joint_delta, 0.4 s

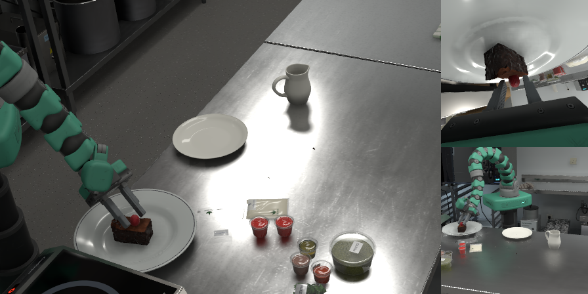R joints 54 13 18 32 5 -14 -37, 357 -557 67, 40 -68 -62, 86 51 0, 35. Torso joints 400. Camera 286 -1801 1140, 18 78 -60, 95 -29 -9

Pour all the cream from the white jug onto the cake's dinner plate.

R505495495502509501499503
